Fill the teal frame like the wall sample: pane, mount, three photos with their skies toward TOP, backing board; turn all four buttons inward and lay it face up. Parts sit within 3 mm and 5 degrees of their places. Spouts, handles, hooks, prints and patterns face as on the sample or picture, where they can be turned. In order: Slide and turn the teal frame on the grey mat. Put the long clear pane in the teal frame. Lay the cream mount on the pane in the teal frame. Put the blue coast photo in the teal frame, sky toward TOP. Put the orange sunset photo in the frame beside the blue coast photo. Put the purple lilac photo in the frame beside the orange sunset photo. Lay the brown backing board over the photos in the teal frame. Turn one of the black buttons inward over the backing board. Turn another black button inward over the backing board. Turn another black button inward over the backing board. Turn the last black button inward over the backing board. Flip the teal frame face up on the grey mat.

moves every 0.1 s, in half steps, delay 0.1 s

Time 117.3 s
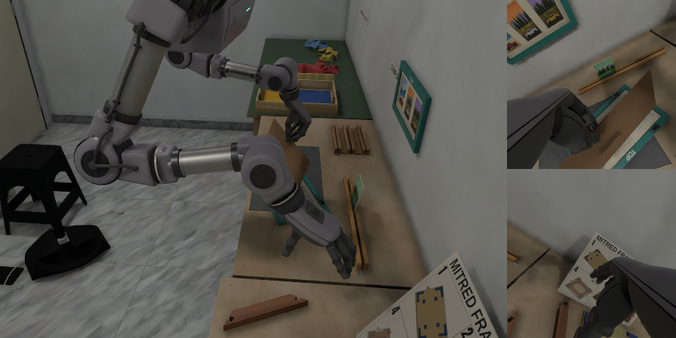C532 R530641402500600500597500477096t515488623i526605624m505606625r484606622l460602603e428600426 L529658556464593490407463493000t516461624i521447625m505450625r489453622l472452610e444590573

Li499514494m500503499r500504497
hold
hold
hold
L496514500t502479491r500503499
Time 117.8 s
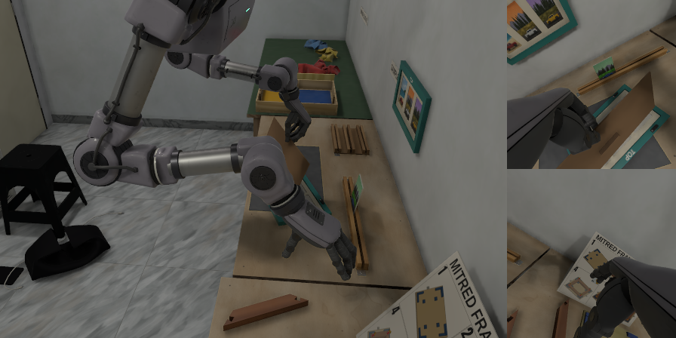C532 R530642403500600500597500477096t515488623i526605624m505606625r484606622l460602603e428600427 L529658557464593490407463493000t516461624i521447625m505449625r489453621l472452610e445590574

L490528496
L490530496
L496524500
L499522502
L500518500
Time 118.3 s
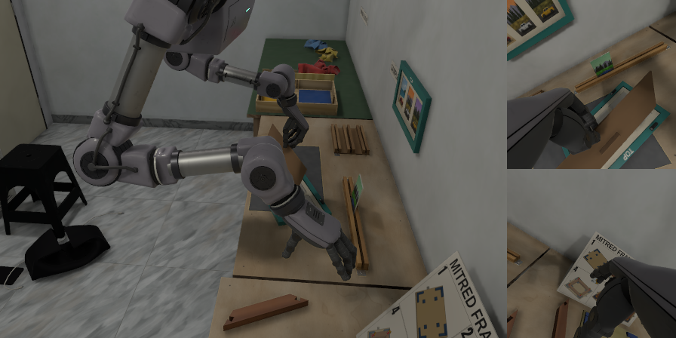C532 R530642402500600500597500477096t515488623i526605624m505606625r484606622l460602603e428600427 L528665557464593490407463493000t515461624i521447625m505449625r489453621l472452610e444591571

L501512498
L500506500
hold
hold
hold
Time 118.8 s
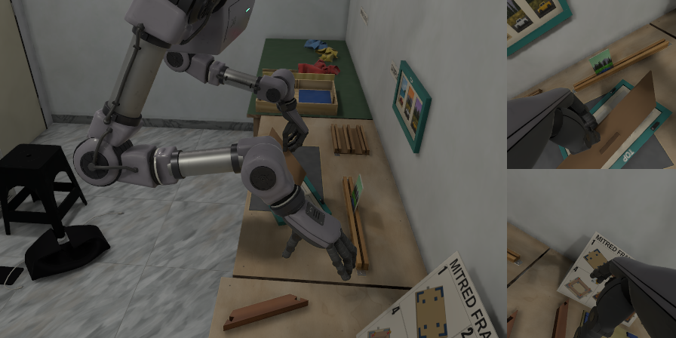C532 R530642402500600500597500477096t515488623i526605624m505606625r484606622l460602603e428600427 L528667557464593490407463493000t515461624i521447625m505449625r489453621l472452610e444592570

L491508495502502501500
L483518489503506502500
L483522489
L491520495
L499512494
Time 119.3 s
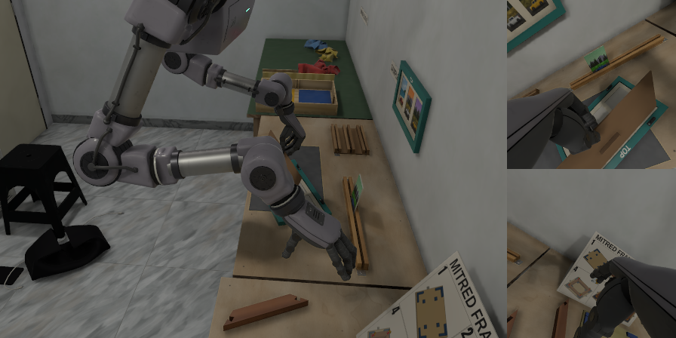C532 R530642402500600500597500477096t515488623i526605624m505606625r484606622l460602603e428600427 L525671555463593493407463495000t515461624i521447625m505449625r489453621l472452610e443592565

L501504491
L499506497497500498500
L496510507492500497500
L492508509
L491502504t502480492r500504498
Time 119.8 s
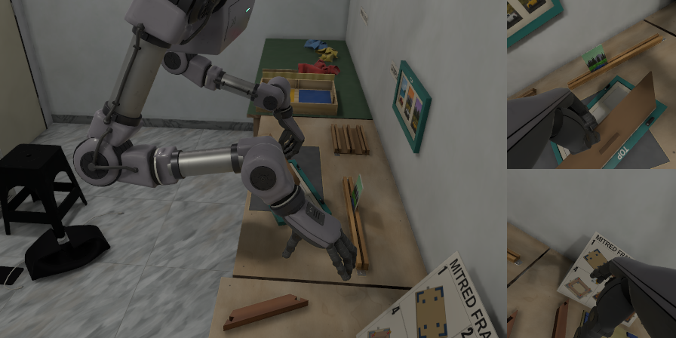C532 R530642403500600500597500477096t515488623i526605624m505606625r484606622l460602603e428600427 L524673555464593490407463496000t515461624i521447625m505449625r489453621l472452610e443591567

L494500501
L499502502t501484494i499511496m500502499r500503498
L502502504t500495498i500504499m500501500r500501499
L504502505t500500499i500499500m500499500r500499500
L507504504t500501500l500499500
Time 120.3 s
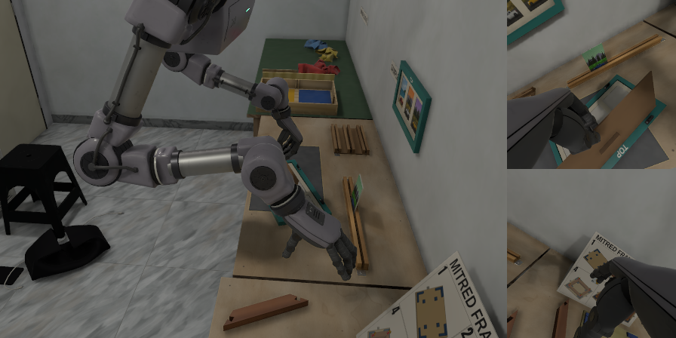C532 R530642402500600500597500477096t515488623i526605624m505606625r484606622l460602603e428600427 L524674556464593489407464496000t515462624i521447626m505449625r489453621l472452610e443591568

L510504504i500499500m500499500r500499500l500498500
L510504504t500501500i500499500m500498500r500498500
L509506505t500502500i500497500m500497500r500497500l499496500
L510506506t500506500i501492499m500491500r499492500l498492500
L511508505t500509500i501490499m500488500r499487500l497487501
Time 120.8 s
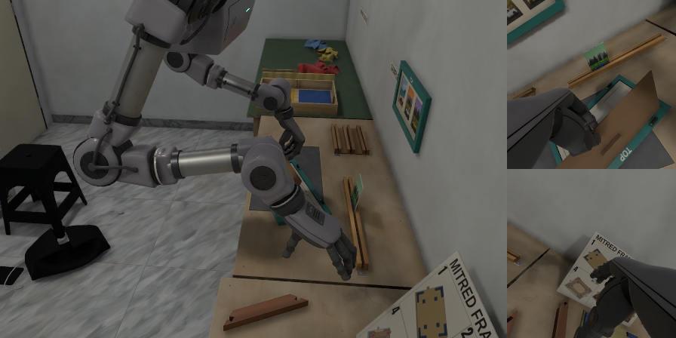C532 R530642402500600500597500477096t515488623i526605624m505606625r484606622l460602603e428600427 L526675557464593489407463496005t515464624i521443626m505446625r489450621l471448609e445592570

L514510504504496498500t500511500i501489500m500487500r499484501l497487500
L514514504505490496500t500512500i501490500m500488500r499484500l497486500
L517522503505486496500t500512500i501489500m500489500
L520528505508486495500i501489500m500492500r499490500l498490500
L526532504509488494500t500504500i501492500l498493500
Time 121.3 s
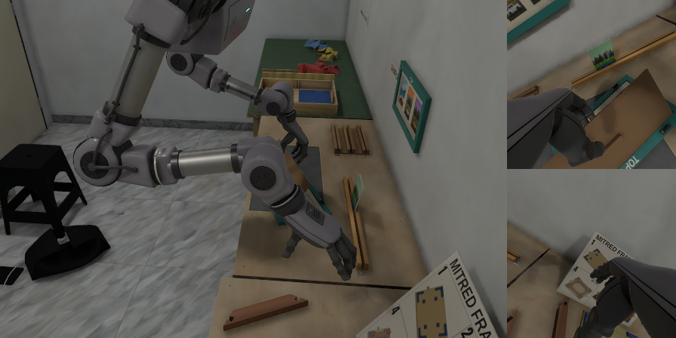C532 R530642402500600500597500477096t515488623i526605624m505606625r484606622l460602603e428600427 L530679558467594490407466488040t515481624i523426625m505427625r487429621l467429610e449595567

L527538502508488491500i500497500
L527546502507486488500i500502500
L524548503508486486500
L520550503507492488500
L515548502505498489500i500501500
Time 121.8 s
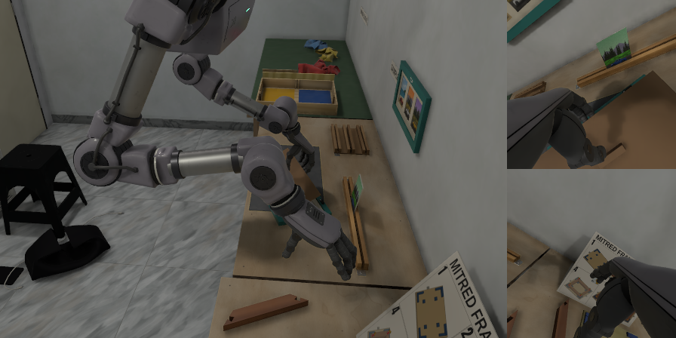C532 R530642402500600500597500477096t515488623i526605624m505606625r484606622l460602603e428600427 L537691559477597493406476475045t515483624i523423625m505424625r487423622l466423610e454600560

L512542503504500490500
L508536503504500490500r500501500
L506522501502500489500
L502510501502500489500r500501499
L502502501
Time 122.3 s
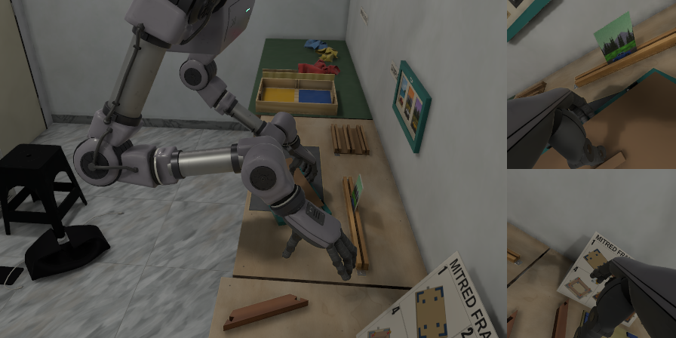C532 R530642402500600500597500477096t515488623i526605624m505606625r484606622l460602603e428600427 L540700560486599496405485474045t515483624i523423625m505424625r487423622l466423610e457602559

L503500502
L506496501
L506494501r500500501
hold
hold
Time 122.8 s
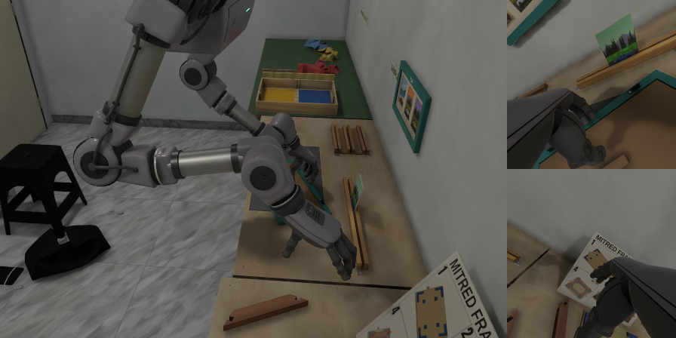C532 R530642402500600500597500477096t515488623i526605624m505606625r484606622l460602603e428600427 L541699560487599496404487474045t515483624i523423625m505424625r487423622l466423610e458602559

hold
R496512514500488500500t500503501i500497501m500497500r500497500l501498501 L500480500
R492528532500476500500t500507501i499493501m500493500r501493500l501495503 L500458500
R486546553500462500500t500510501i499491501m500490500r501490500l502493503 L501442491499508497500
R484558563500452500500t500510500i499490500m500489500r501490500l501494503 L505438480496520495500t500502500i500498500m500498500r500497500l499498500
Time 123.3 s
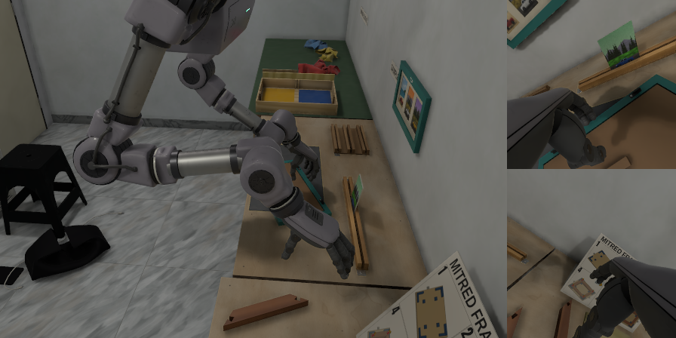C532 R529645407500600500599500489092t515493624i525600626m505601625r484601622l461598605e427600432 L541694560488599496404487475045t515483624i523423625m505424625r487424622l466423610e454600560

R482562567500448500500t500505500i499491500m500490500r500495500l501494503 L509454463494532491500t500505500i500495500m500494500r499494500l499494500
R482564571500446500500t500505500i500496500m500495500r500495500l501494502 L513472449490542489500t500509500i501492500m500491500r499491500l498491500
R482562571502446501500i500501500m500499500r500496500l500498501 L514486443488546488500t500511500i501490500m500489500r499490500
R483564574502444501500t500510500i500498500m500499500l500498501 L516492439487550487500
R484564572501444498500t500501500i500500499r500499500 L515496441487552487500l499497499
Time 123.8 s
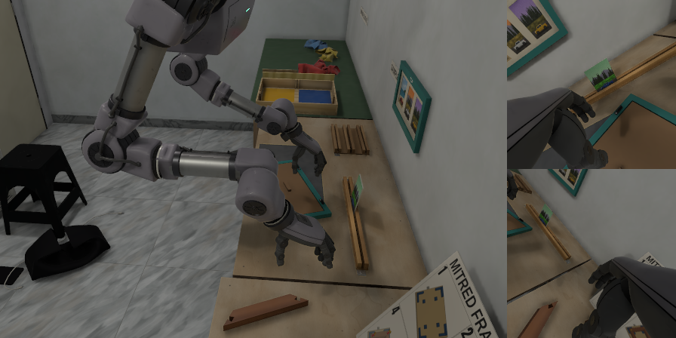C532 R524662425500600500593501537073t515503624i525592626m505591625r485591622l463591608e429601443 L544685548495600492401495509065t515493624i524413625m505413625r486413622l464414610e452599559

R481564573501444498500t500502500i500499500r500499500 L516496439485552486500
R480562570502446501500t500497500i500499500m500499500 L515494441487550487500i500499500
R483562569502446501500i500499500 L517494442487550487500
R484562568500446500500 L518496441487552487500
R485558566500450500500 L516496439487552487500
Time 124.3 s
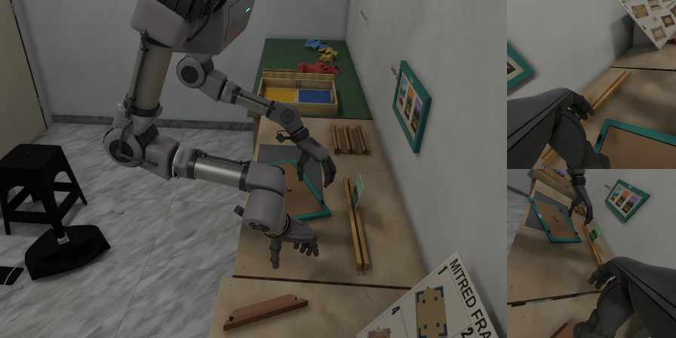C532 R519679444500600500563500578070t515504624i524589625m505590625r485590622l463589609e438604454 L549683532501598482416511553070t515496624i524411625m505411625r485411622l463411609e459602561

R486546553500460500500 L516496439487552487500
R490532536500470500500 L516494439485552486500
R496516518 L518494441487552487500
R500504504502496501500 L517496442488550488500
L516498439487552487500
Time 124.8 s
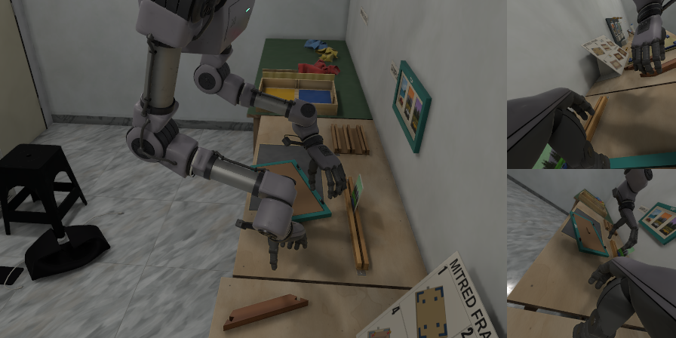C532 R517688455500600500540500592070t515504624i524589625m505590625r485590622l463589609e444605459 L553682515503596471452527583070t515496624i524411625m505411625r485411622l463411609e473607560

L516498439486552489500
L519496443488552488500
R500500500 L520496442488552488500
L515496448489544491500
L511496460493534493500
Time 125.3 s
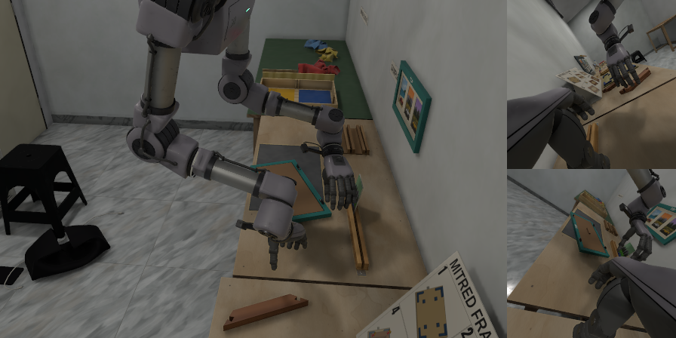C532 R517688455500600500540500592070t515504624i524589625m505590625r485590622l463589609e444605458 L558680499498592460498540592070t515496624i524411625m505411625r485411622l463411609e492611550

L505498477496520495500
hold
hold
L502500501
B500501501
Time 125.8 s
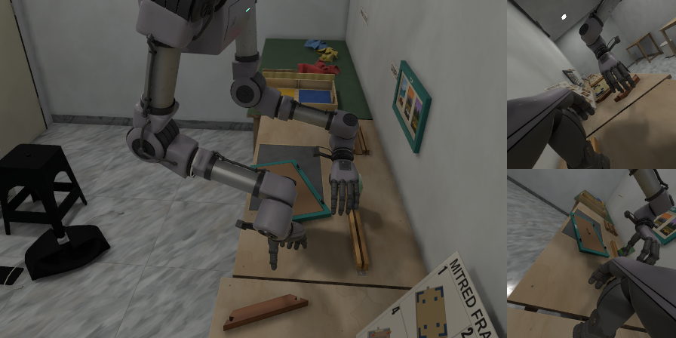C532 R517688455500600501540499592070t515504624i524589625m505590625r485590622l463589609e444605458 L558680495495591458510542590070t515496624i524411625m505411625r485411622l463411609e496611548

B501503507
B502508518
B502513531
B503518544
B504522554
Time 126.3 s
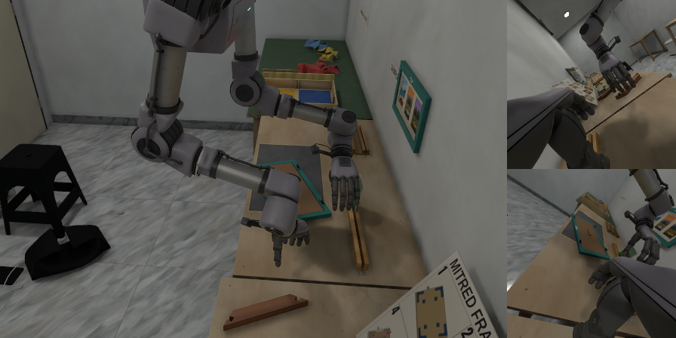C532 R521688462500600501534499594070t515504624i524589625m505590625r485590622l463589609e449605461 L560680504498591458504542590070t515496624i524411625m505411625r485411622l463411609e493611554

L500500500 B504527563
B505530571
B505531574
B505531576
B504531575
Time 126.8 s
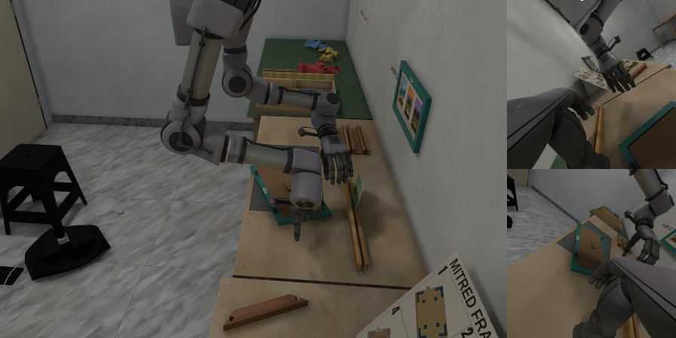C532 R533688489500600500509500600070t515504624i524589625m505590625r485590622l463589609e464605471 L560680540509591458482543589070t515496624i524411625m505411625r485411622l463411609e482611573

B504531574
B504529569
B504525563
B504521552
B503517541
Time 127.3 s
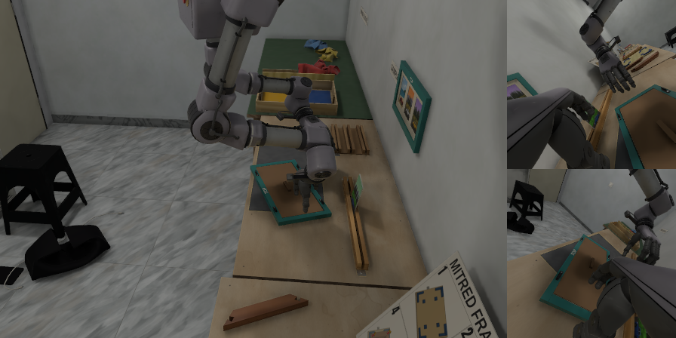C532 R537688519500600500484500599070t515504624i524589625m505590625r485590622l463589609e475605484 L551680575519591462460543581070t515496624i524411625m505411625r485411622l463411609e468611587

B502512528
B501506515
hold
hold
hold
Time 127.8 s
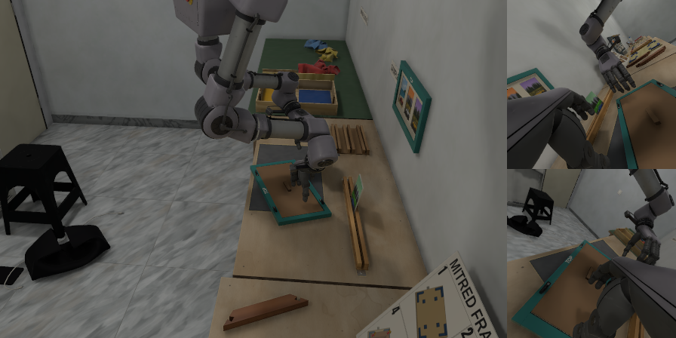C532 R537688528500600500477500597070t515504624i524589625m505590625r485590622l463589609e477605487 L546680585522591463454543578070t515496624i524411625m505411625r485411622l463411609e464611589

hold
hold
R501518497 L504514499
R503536497 L508528499
R505548496 L513544499
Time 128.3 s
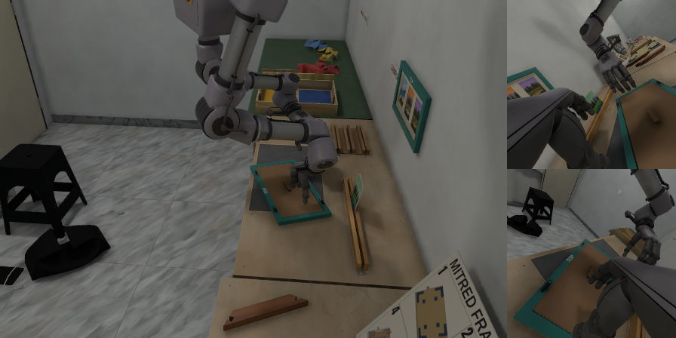C532 R537692527500600500477499597070t515504624i524589625m505590625r485590622l463589609e479606486 L547683584522591463454543578070t515496624i524411625m505411625r485411622l463411609e467611590

R503548497 L513552499
R499544498 L509550501
R500532500 L504542500
R500524500 L500534500
R500518500 L497528499
